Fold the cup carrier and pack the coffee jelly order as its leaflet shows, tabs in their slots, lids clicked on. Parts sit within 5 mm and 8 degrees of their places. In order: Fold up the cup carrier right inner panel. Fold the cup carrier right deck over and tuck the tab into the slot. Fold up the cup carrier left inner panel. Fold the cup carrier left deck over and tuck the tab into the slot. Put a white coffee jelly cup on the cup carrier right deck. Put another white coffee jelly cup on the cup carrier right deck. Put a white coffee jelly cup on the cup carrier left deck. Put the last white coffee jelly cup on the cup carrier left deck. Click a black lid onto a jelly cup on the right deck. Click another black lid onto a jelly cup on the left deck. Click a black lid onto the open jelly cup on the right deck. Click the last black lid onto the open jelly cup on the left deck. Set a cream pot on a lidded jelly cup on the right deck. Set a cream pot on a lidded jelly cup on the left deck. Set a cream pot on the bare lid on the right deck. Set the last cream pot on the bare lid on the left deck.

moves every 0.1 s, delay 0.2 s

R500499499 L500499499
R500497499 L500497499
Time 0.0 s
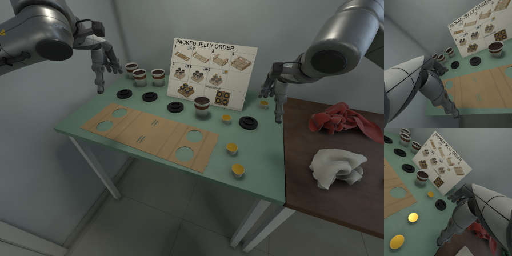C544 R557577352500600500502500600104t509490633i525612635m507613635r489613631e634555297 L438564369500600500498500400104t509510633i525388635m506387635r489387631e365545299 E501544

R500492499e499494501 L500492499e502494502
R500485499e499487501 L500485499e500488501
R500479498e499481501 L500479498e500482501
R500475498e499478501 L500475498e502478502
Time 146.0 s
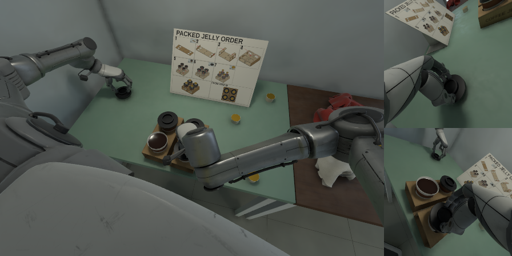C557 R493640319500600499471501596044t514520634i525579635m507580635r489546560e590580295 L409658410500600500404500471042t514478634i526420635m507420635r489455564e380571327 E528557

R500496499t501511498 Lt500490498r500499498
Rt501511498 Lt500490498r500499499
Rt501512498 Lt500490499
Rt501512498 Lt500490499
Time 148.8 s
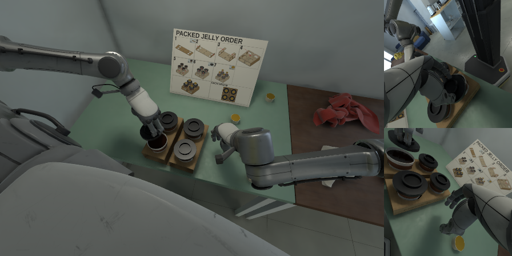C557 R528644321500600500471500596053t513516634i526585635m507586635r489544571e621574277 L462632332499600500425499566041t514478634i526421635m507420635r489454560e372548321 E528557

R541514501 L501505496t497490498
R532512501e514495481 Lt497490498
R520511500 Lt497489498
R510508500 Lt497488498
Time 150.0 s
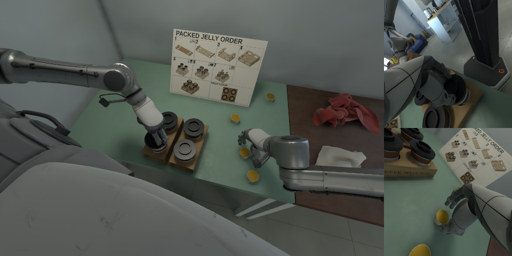C557 R554655323500600501471499596053t513516634i526585635m507586635r489544571e635573259 L465636328500600500428500569044t514480634i526420635m507420635r489454560e372554322 E528557

L500499499t497488498
Lt497488498
Lt497488498
Lt497488498
R500503499 L501502499t497488498
R500507499499501500500 L501505499t497488498
R500510499 L501506499t497488498
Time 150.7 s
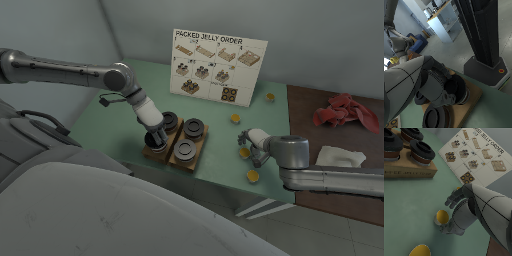C557 R554655323500600501471499596053t513516634i526585635m507586635r489544571e635574260 L465636328500600500428500569044t514480634i526420635m507420635r489454560e372555322 E528557

R500512499500500500500t500502500i500498500m500498500 L500507499t497488498
R500511499t501505500i500495500m500495500 L500507498t497488498
R501507499t501508500i500491500m500491500 L500506498t497488498
R500504498t502510500i500490500m500490500 L500506499t496488498i500505499
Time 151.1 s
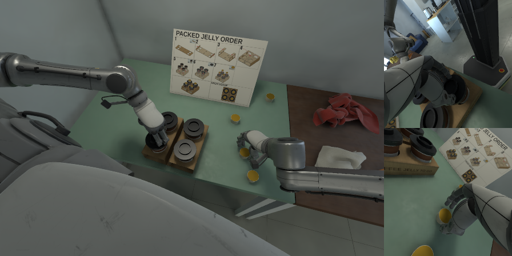C557 R554660323500600500472500596051t513517634i526585635m507585635r489544571e634577259 L465639328500600500428500569044t514480634i526420635m507420635r489454560e372558322 E528557

Rt501507500 L500507499t496488498
Rt500503499i500499499m500499499r500500499 L500510499t496488498
Rt500507498i499499499m500498498r500500497 L500513499t501487499
Rt501511498i499497499m500497498 L499514500t501487499i499505500
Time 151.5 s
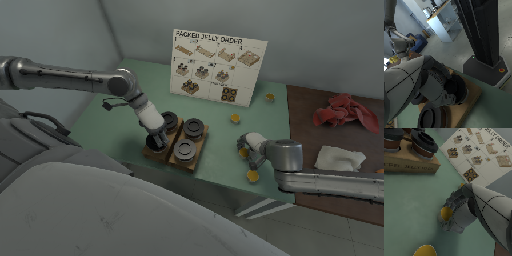C557 R554662323500600500472500596037t514523635i526576636m507577636r489544571e633579260 L465641329501600500428500569044t514480634i526421635m507420635r489454560e373560322 E528557

R500500501t500510498m500496499r500500497 Lt501486498
R500500501t500510498i500494499m500494499r500500497 L498511500t501486498
Rt500510498r500500497 L498508500t501486498
R500496500t500510498r500500497 L499503500t501486499
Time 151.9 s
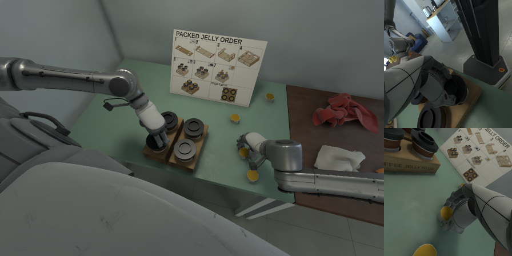C557 R554662324500600500472500596036t514525634i525577635m507578635r489544568e633579260 L466641329500600501428500569044t513481634i526421635m507421635r489454560e373560323 E528557

R500493500t500510498r500501497 L499497499500500500500t501487499
R500488499t500510498r500501497 L499494499t501487499
R500485498t500510498r500501497e502487504 L500492498t501488498m500507498
R500487498t500510498r500501497 Lt501488498
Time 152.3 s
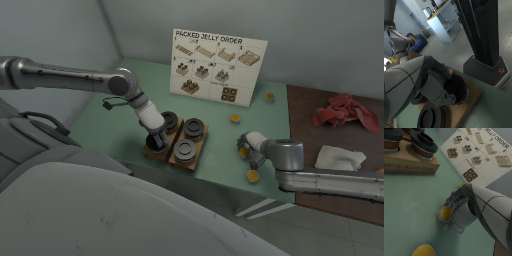C557 R554661323500600500472500596036t514525634i526576635m507577635r489544565e634578259 L465640328500600500428500569044t514480634i526420635m507420635r489454560e373559322 E528557

R500491498t500510498 L500496498t501488498
R500495498t500510498r500501498 Lt501488498
Rt500510498 Lt501488498
Rt500510498 Lt501488498
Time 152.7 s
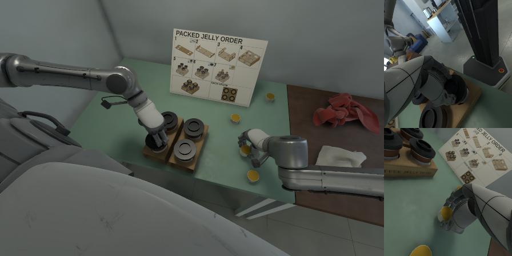C557 R554656323500600500472500596036t514525634i526576635m507577635r489546561e635573260 L465639328500600500428500569044t514480634i526420636m507420635r489454560e372557322 E528557

Rt500510498 Lt501488498
R499498499t500509498 L501499498t501488498m500506498
R493492502t500508499i499496500 L501501498t501489498i499505499
R485483505t500508499m500495499 L501503498t501490498
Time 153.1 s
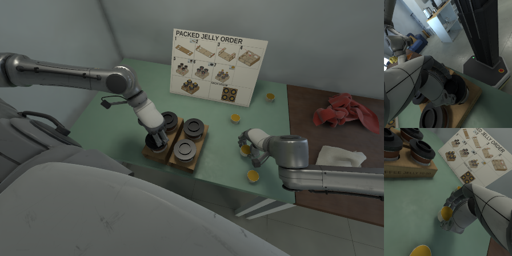C557 R554655323500600500472500596036t514525634i526576635m507577635r489546560e635573260 L465639328500600500428500569044t514480634i526420636m507420635r489454560e372557322 E528557

R473476510t500507499i499497500m500496499 L501504499t500491499i500504499m500505499
R462473513t500508499e477488536 L501503499t500493499i500503499m500504499
R457473515t500507499r500500501e471487540 Lt500497500i500501500m500501500
R455473516t500507499e466488540 L500499499t500499500i500499500m500499500
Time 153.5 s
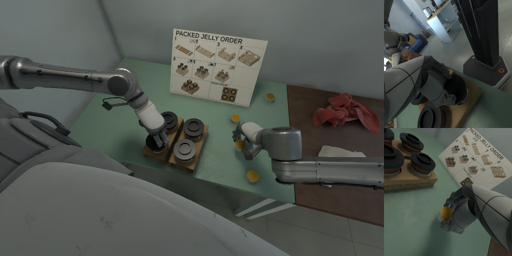C557 R543646328500600500472500596036t514524634i526576636m507577635r489546560e629569270 L466640328500600500428500569044t513480634i526420635m507420635r489454560e373559322 E528557

R454474516t500507499e466488537 Lt500501500
R454475516t500507499m500497499e462487536 Li500499500m500499500
R453477517t500507499e461488533 Lt500501500m500499500
R453480517t500507499e458491530 L500497499t500503500i499497500m500497500
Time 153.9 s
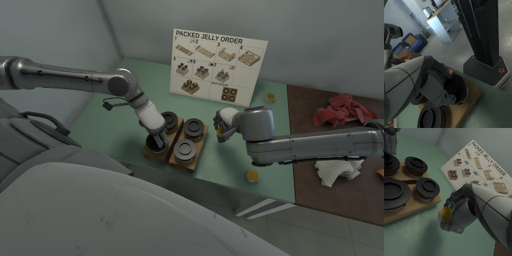C557 R525637334500600499472500596036t514524634i526576636m507577635r489546561e618565283 L466640328500600500428500569047t513481634i526419635m507419635r489454560e373559322 E528557

R457488515t500507499r500500501e461496524 L500492499t499504500i499495500m500495500
R464496512t500507499e466501518 L499486500i500496500m500497500
R477506507t500507499 L495483507t500501500r500501503
R489512503t500507499 L489482515r500501506
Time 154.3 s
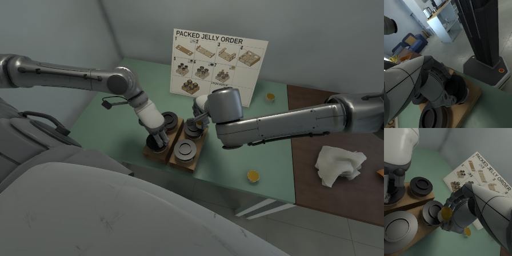C557 R504630342500600499472501596036t514524634i526576636m507577635r489546561e597561298 L466637328500600500428500569055t513485634i525415635m507414635r489454560e373556322 E528557

R497509500t500507499 L484480522t500499500
Rt500507499 L482477527r500501506
R501500498501499500500t500507499 L482478526r500501505
Rt499507498 L484482522r500502504
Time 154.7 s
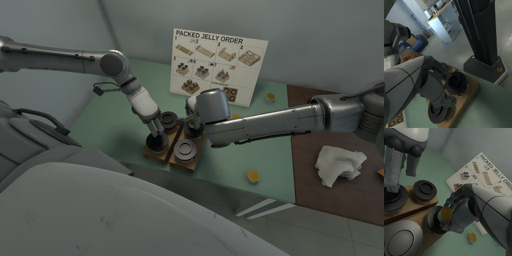C557 R501634343500600500472500596036t514524634i526576636m507577635r489546562e594564299 L460630336500600500428500569054t513485634i526414635m507414635r489455566e372548321 E528557

Rt499507498 L488486516
Rt499507499 L492490511
Rt499507499 L496494506r500500501
Rt499507499
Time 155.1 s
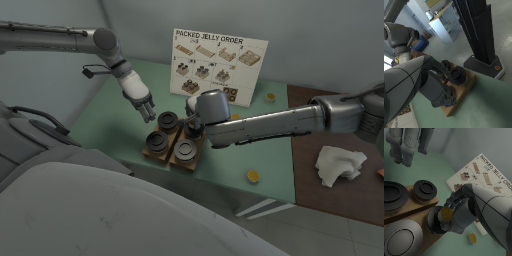C557 R501634343500600500471500596036t514524634i526576636m507577635r489546562e594565298 L454623345501600500428500569054t513484634i526414635m507414635r489457571e372540320 E528557

Rt499507499
Rt499507499
Rt499507499 L500499498
R501500499499500501500t499507499
R501502499498500502500t499507499
R501503499t499507499
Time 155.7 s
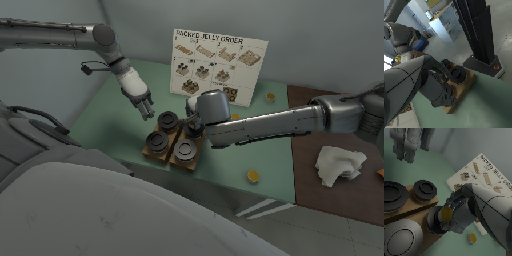C557 R501634343500600500471500596036t514524634i526576636m507577635r489546562e594565298 L453622347500600500428500569054t513484634i526414635m507414635r489457572e372540320 E528557

R501504499t499507498
R500505498t499507498
R500505498t499507498
R501504499t499506499
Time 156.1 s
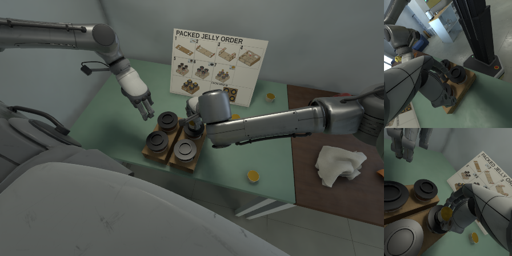C557 R502636343499600498471501596036t514524634i526576636m507577635r489546562e595566298 L453622346500600500428500569054t513484634i526414635m507414635r489457572e372539320 E528557

R501503499t499506499
R500502498t499506499
R500501498t499507499
Rt499507499i500498499
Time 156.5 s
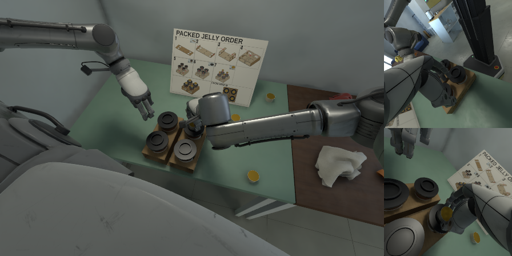C557 R502638343499600498471501596036t514524634i526576636m507577635r489546562e595568297 L453622347500600500428500569054t513484634i526414635m507414635r489457572e372539320 E528557

Rt499507499
Rt499507499
Rt499507499
Rt499505499m500498500
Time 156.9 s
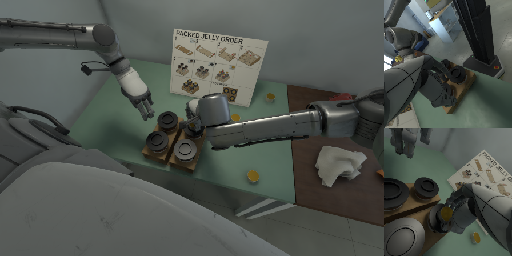C557 R502638343499600499471501596037t514524634i526576635m507577635r489546562e595568297 L453622347500600500428500569054t513484634i526414635m507414635r489457572e372540320 E528557

Rt500502500i500499500m500499500
Rt500499500i500501500m500501500
hold
R500499499t500499500i500501500 L502500499
Rt500499500i500502500m500502500 L510502503500497500500
R501498499t500497500i500503500m500504500 L520505508500493500500
R501491499t499494500i500508500m500507500r500499503 L531509513500489500500
R503485499t499494500i500508500m500507501r500499505 L539512516500485500500e513536518
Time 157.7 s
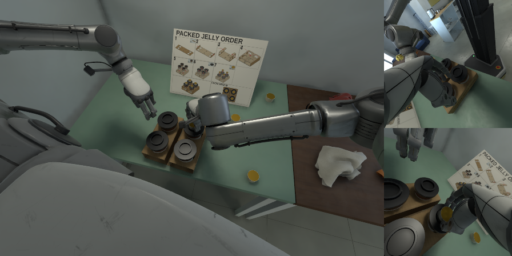C557 R501638344499600498471501596040t514522634i526578635m507579635r489546562e595568298 L456623348500600500425500567054t513484634i526414635m507414635r489457572e372542321 E528557

R512489502500502500500t499495500r500499506 L541512516501482500500e515533517
R524496506500503500500r500499505 L541511515501481500500e516529516
R536502510500504500500m500501500r500498504e523496489 L539511513501481499500e517528514
R545506513500505500500r500499503e526497486 L537511513501481499500
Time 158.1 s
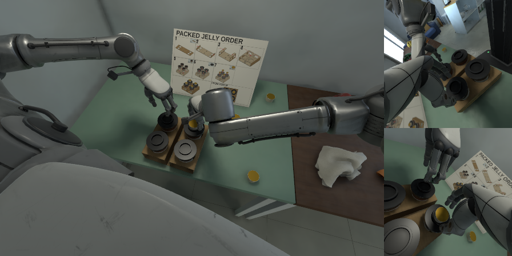C557 R505634344499600498473501596054t513516634i526586635m507586635r489545567e597565297 L472629355499600499412500548054t513484634i526414635m507414635r489457572e378556328 E528557

R548508514501505500500e528499483 L536510511501481499500
R549508514501506500500r500500501e527501482 L535510510502482500500t500499500i500501500
R549508515500507500500e522502484 L534510509502481500500
R548509516500507500500t500501500e520499485 L534509508501481499500
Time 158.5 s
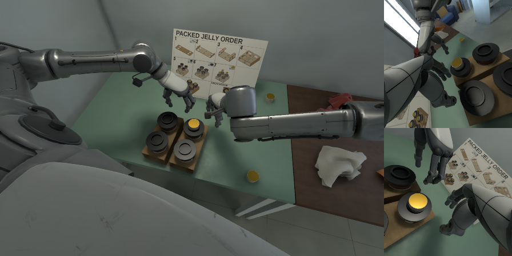C557 R524637350498600499480501598056t513515634i526586635m507587635r489544571e608564291 L488634361500600499402500521054t513484634i526414635m507414635r489457572e385568333 E528557

R547509518500507500500 L534509507501481499500
R547508520500508499500 L534510507501481500500
R546508522501508499500i500499500m500499500 L534510506502481500500
R544508523501508500500 L535511505502481500500
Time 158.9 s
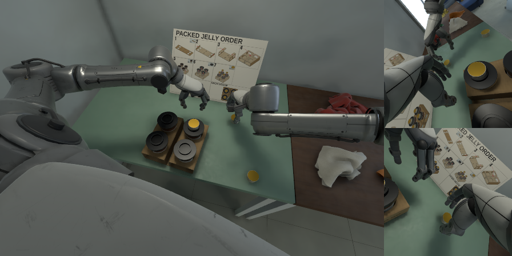C557 R547642360498600498492501600055t513515634i526586635m507587635r489543571e618564283 L505639366499600498401499490053t513484634i526415635m507414635r489457572e397585337 E528557

R543508524501508500500e503501497 L536510503501482499500
R542508526501508499500 L537510502501482499500
R541508529501508499500t500501500 L538511500502481500500
R540508530501508499500 L539512498502481500500
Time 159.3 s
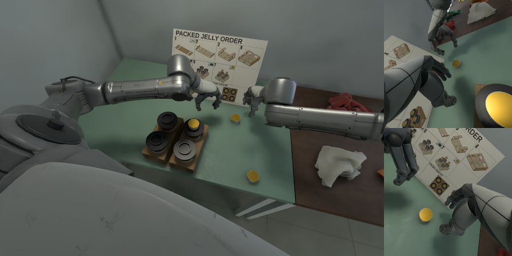C557 R566646371499600499504501600054t513515634i526586635m507586635r489543571e620565281 L520644368500600499407500463053t513484634i526415635m507414635r489457572e411601338 E528557

R539508531501507499500e487504511 L542512497501481500500
R538508532501507500500e484504512 L544513496501481500500
R537507533501507500500e479507515 L543513497501484501500
R536507532501506499500e474510518 L538512497501487501500
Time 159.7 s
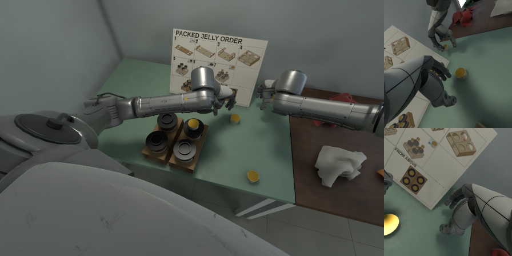C557 R581649384499600499513501599053t513516634i526586635m507586635r489543571e617566283 L536648368500600499419500441053t513484634i526415635m507414635r489457572e426611336 E528557

R532507529501505499500e471511517 L527511497501491500500
R526506525501504499500 L515510498501495500500
R517506517 L505506498501498500500
R509506509501502499500
